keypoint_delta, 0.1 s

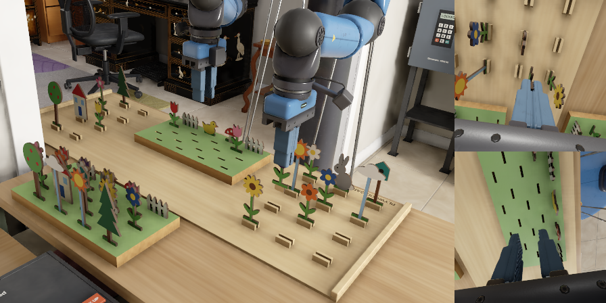R -35 360 999, 0 100 0, 62 0 78, 25. L 122 377 730, 0 100 0, -62 0 -78, 3. Base. Camera 516, 2 45 89, 100 -5 0

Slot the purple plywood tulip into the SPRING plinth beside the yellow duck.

R459498515498501501498501501 L474497547502500505496500498 B500500500
